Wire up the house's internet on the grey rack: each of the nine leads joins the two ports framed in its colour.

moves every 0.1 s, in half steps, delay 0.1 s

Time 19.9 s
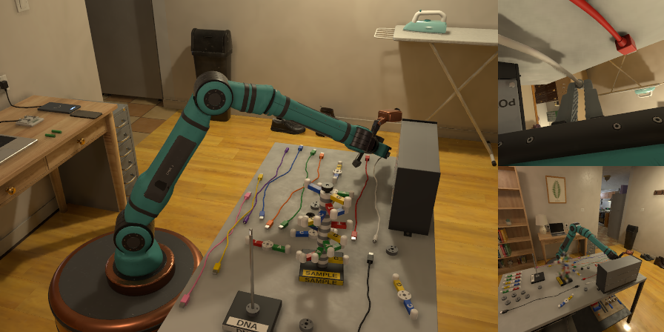C529 R631712653564555554435500576011

R402370483500524500500
R394378478499526501500
R388388472499530501500
R391404461499532501500
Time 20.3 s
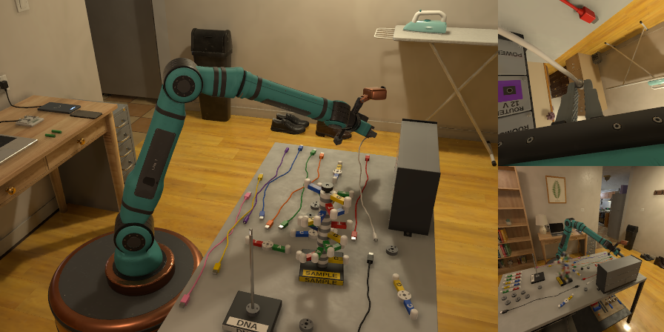C529 R614690650571555544448500585011

R400424453500534500500
R423452445500534500500
R445478439500534500500
R474506433500532500500
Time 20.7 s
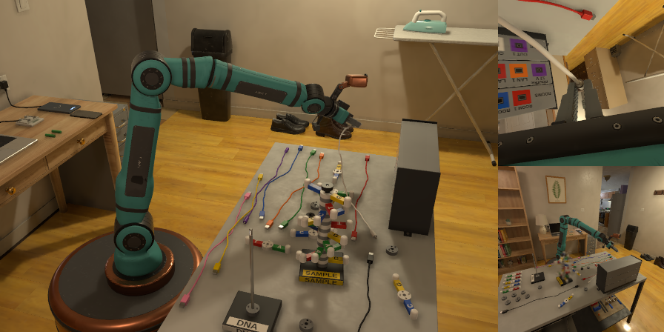C529 R598678642578555529466500594011

R493526429500532500500
R510540432499530501500
R519546437499530501500
R526550442500528500500
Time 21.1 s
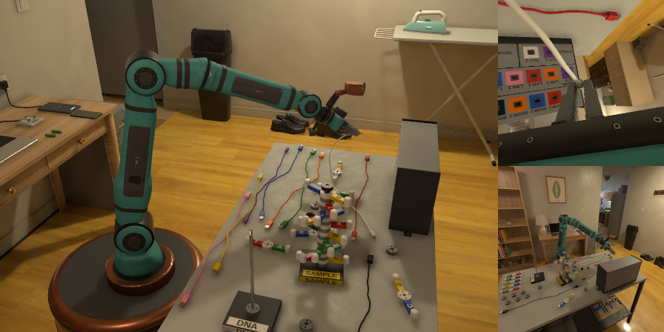C529 R597683630582556514484500599011

R529552444499526499500
R536556446499528499500
R540564444499530499500
R550576440500536500500
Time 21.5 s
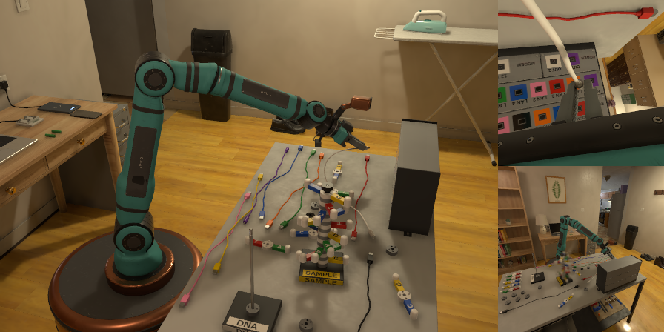C529 R603693621583556500500500600011

R558586437500540500500
R560588444499542499500
R554580455499536499500
R541550470499524499500
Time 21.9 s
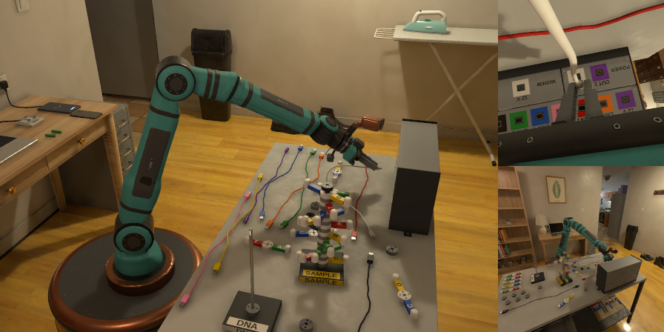C529 R613709610581556480524500597011

R529522481
R515502490
hold
hold
